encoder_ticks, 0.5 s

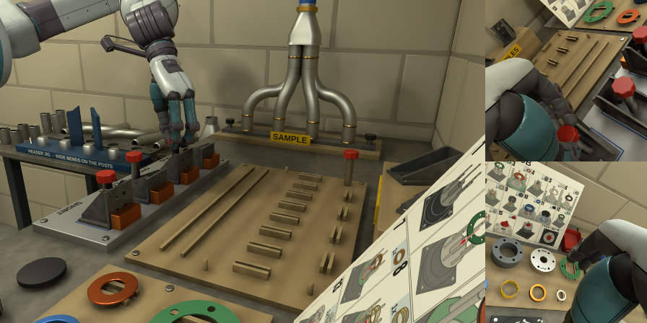R joints 137 57 -69 115 73 -106 68, 691 -276 322, 0 0 -100, 95 -32 0, 119, tips 21 -14 152, 30 130 154, 6 130 155. L joints -1 118 32 126 81 -41 40, 653 262 96, 0 1 -100, -91 41 0, 19, tips 22 -37 153, 33 -77 154, 8 -77 154. Torso joints 323. Base. Camera 1091 -311 295, -41 85 -33, 90 44 2
3602,2700,1268,3352,2876,847,2827,119,21,-14,152,30,130,154,6,130,155,2035,3391,2413,3485,2965,1587,2500,19,22,-37,153,33,-77,154,8,-77,154,323,0,0,2048

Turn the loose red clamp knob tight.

3601,2699,1267,3351,2876,847,2826,119,21,-14,152,30,130,154,6,130,155,1937,3356,2511,3380,3371,1579,1808,4,23,-59,146,32,-66,150,8,-67,150,323,0,0,2048
